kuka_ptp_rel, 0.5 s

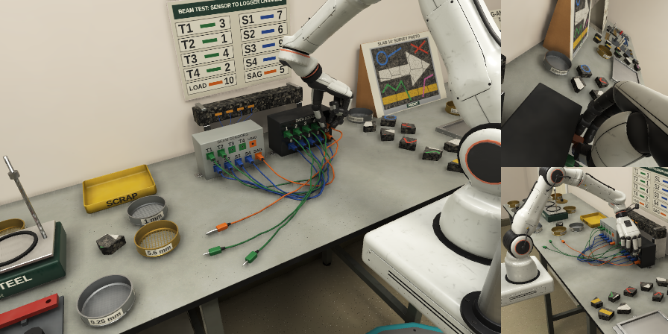R joints -5 29 95 -62 80 98, 646 -87 93, 4 0 -100, -10 -99 -1, 9, tips 23 53 175, 34 84 178, 9 82 176, -14 58 88, -30 56 80. Torso joints 468. Base. Camera -204 583 539, 80 -35 -49, -44 -89 -9

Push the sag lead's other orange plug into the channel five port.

PTP_REL {A1 -0.30, A2 1.41, A3 -2.45, A4 -0.08, A5 1.23, A6 -0.97}
GRIP(0.0)
SET_thumb({thumb_x 1.1, thumb_y 9.6, thumb_z -4.3})
SET_index({index_x 0.0, index_y -5.2, index_z -1.9})
SET_middle({middle_x -0.9, middle_y -5.6, middle_z -2.6})
SET_ring({ring_x 0.0, ring_y 1.5, ring_z -5.9})
SET_little({little_x -0.7, little_y 1.8, little_z -4.9})
SET_base({forward -0.4, left -0.1, turn_left -0.04})
